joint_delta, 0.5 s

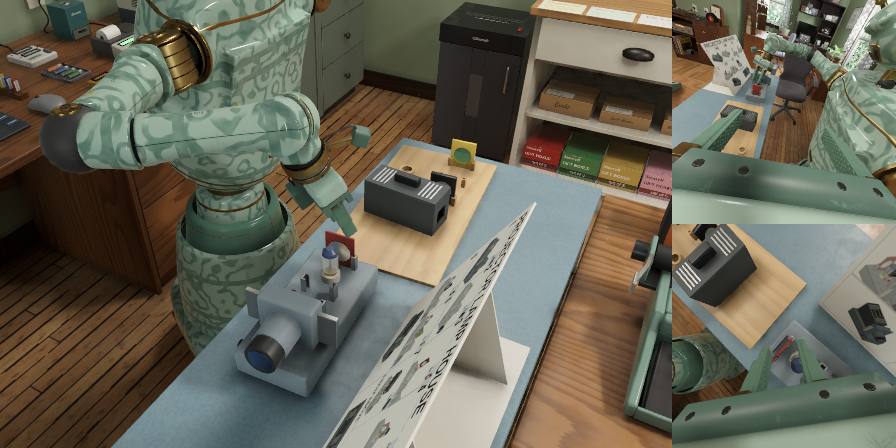R joints 118 74 -98 108 -101 86 -49, 518 -327 148, 22 33 -92, 84 -54 1, 36. L joints 22 108 7 125 -18 67 -92, 367 193 356, -1 -95 -30, -100 0 3, 110. Torso joints 216. Base. Camera 896 -989 737, -40 68 -62, 87 50 -1

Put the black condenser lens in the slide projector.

R505308485409531602184500 L502500499500500501501500 B500500500
